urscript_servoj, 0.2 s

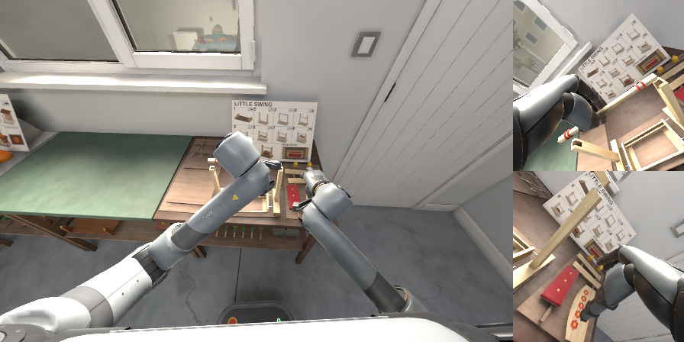R joints -6 31 -28 129 -14 -69 37, 505 -213 894, 26 -17 -95, 96 3 26, 94, tips 17 -8 123, 29 102 125, 6 102 125, -13 40 66. L joints 29 13 -43 121 -10 -101 45, 531 19 1020, 23 7 -97, -97 6 -22, 6, tips 17 -35 123, 24 -57 125, 6 -58 124, -14 -43 56. Torso joints 663. Base. Camera 129 -3 1416, 67 -3 -74, -4 -100 0
servoj([-0.1086, 0.5445, -0.4853, 2.2430, -0.2452, -1.2043, 0.6508]) # right
rq_move(6) # right
set_thumb([0.017, -0.008, 0.123]) # right
set_index([0.029, 0.102, 0.125]) # right
set_middle([0.006, 0.102, 0.125]) # right
set_ring([-0.013, 0.040, 0.066]) # right
servoj([0.5127, 0.2254, -0.7507, 2.1052, -0.1797, -1.7543, 0.7811]) # left
rq_move(239) # left
set_thumb([0.017, -0.035, 0.123]) # left
set_index([0.024, -0.057, 0.125]) # left
set_middle([0.006, -0.058, 0.124]) # left
set_ring([-0.014, -0.043, 0.056]) # left
set_torso([0.663])
set_base([0.000, 0.000, 0.0000])

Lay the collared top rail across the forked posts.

rq_move(7) # right
set_thumb([0.017, -0.009, 0.124]) # right
set_index([0.028, 0.101, 0.125]) # right
set_ring([-0.013, 0.041, 0.067]) # right
servoj([0.5142, 0.2222, -0.7497, 2.1013, -0.1790, -1.7592, 0.7824]) # left
rq_move(255) # left
set_thumb([0.019, -0.047, 0.120]) # left
set_index([0.023, -0.050, 0.122]) # left
set_middle([0.006, -0.053, 0.122]) # left
set_base([0.000, 0.000, -0.0001])
